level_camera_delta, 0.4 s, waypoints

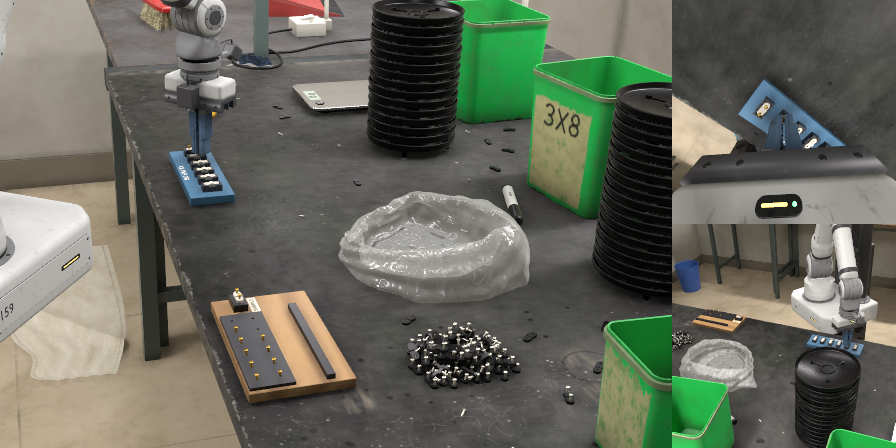R -208 582 1571, -1 100 0, 89 0 -46, 4. Camera 1385, 1 42 91, 100 -3 0

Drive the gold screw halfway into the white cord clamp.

R500500500500501500515
